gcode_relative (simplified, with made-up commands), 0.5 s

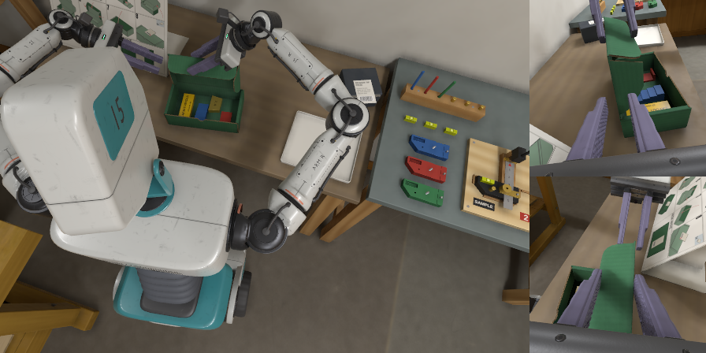R 508 33 188, -3 77 -64, 100 4 0, 46. L 523 162 134, 0 -91 -41, -100 1 -1, 30. Base. Camera -96 -228 929, 37 1 -93, 15 -99 5

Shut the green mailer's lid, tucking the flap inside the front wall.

T1 G91 G1 X-20.9 Y-0.9 Z-1.4 A-0.1 B0.0 C0.0 S42.6
T2 G91 G1 X27.5 Y-22.6 Z-28.4 A13.6 B0.1 C-8.2 S0.0
